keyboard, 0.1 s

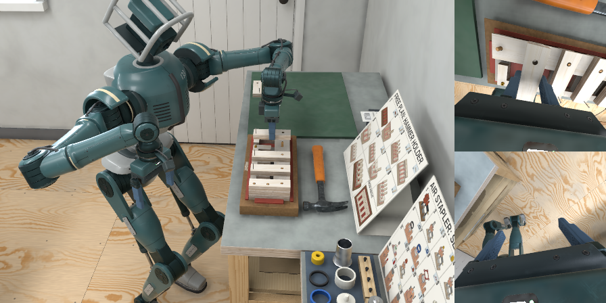R -221 857 1063, 0 100 0, -58 0 -81, 110. L 129 911 1439, 2 100 1, -12 1 -99, 37. Base. Camera 1899, -2 56 83, 100 3 0

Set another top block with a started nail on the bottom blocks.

L> f3 x9
